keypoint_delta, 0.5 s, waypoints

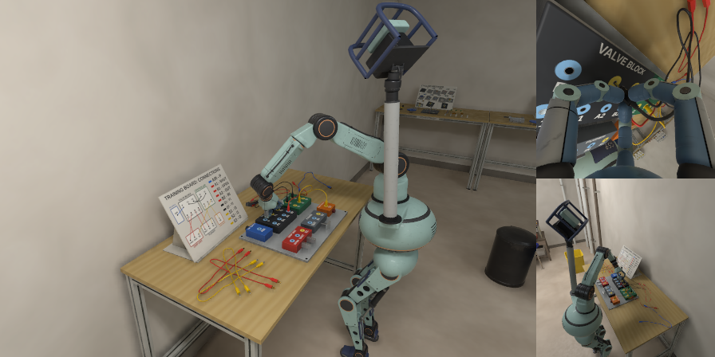R 16 767 1427, 18 78 61, 31 -63 71, 10, tips 0 -11 131, 12 5 131, -13 7 132. Base. Camera 1661, 0 39 92, 100 0 0

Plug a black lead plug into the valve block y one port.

R500499500503495507497507493t500501500i486499491m512497491 B500500500
